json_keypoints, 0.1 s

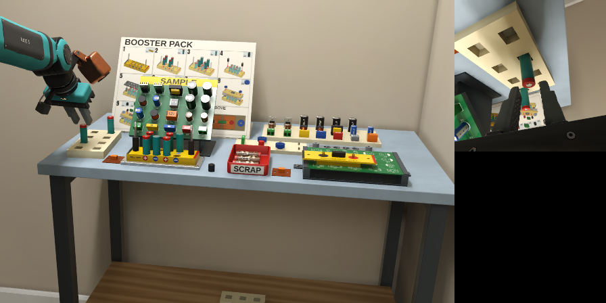R 623 -14 935, 57 -9 -82, 16 99 0, 27. Camera -696 -525 1312, 94 9 -32, 10 -99 3
{"arm": {"points": [555.0, -3.6, 1032.9, 619.6, -37.4, 934.8, 626.9, 8.6, 934.8]}}

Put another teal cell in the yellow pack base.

{"arm": {"points": [554.8, -3.1, 1017.6, 619.3, -36.9, 919.5, 626.6, 9.2, 919.5]}}
